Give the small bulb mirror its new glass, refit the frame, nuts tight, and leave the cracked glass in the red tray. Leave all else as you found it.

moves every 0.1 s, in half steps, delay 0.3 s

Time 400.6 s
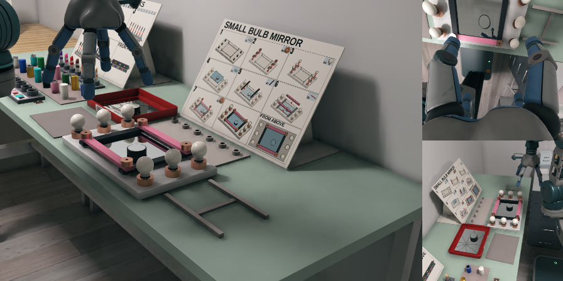C522 R449567490500600500502500400160t500407658i594500657m500593657r406500657e383484512

hold
hold
hold
hold
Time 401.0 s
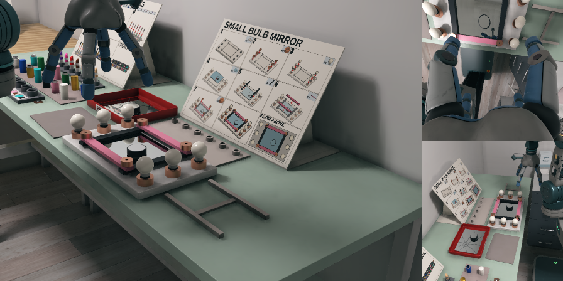C522 R449567490500600500502500400160t500407658i594500657m500593657r406500657e383484512

hold
hold
hold
hold
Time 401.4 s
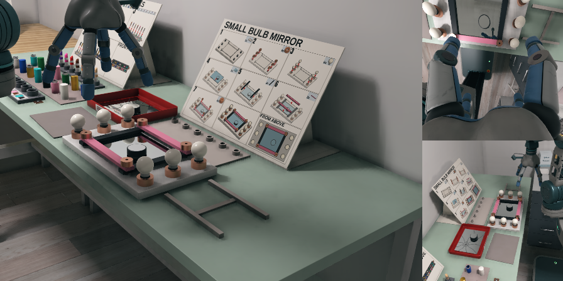C522 R449567490500600500502500400160t500407658i594500657m500593657r406500657e383484512

done
